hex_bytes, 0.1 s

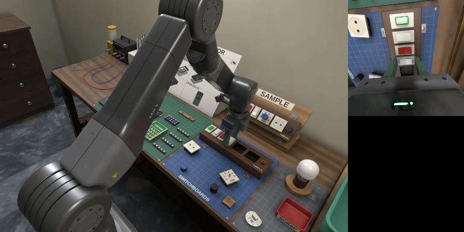R 242 625 646, 0 100 0, 71 0 71, 47. Base. Camera 679, 3 63 78, 100 -4 0

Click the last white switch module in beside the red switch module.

800800800800800800752800800800
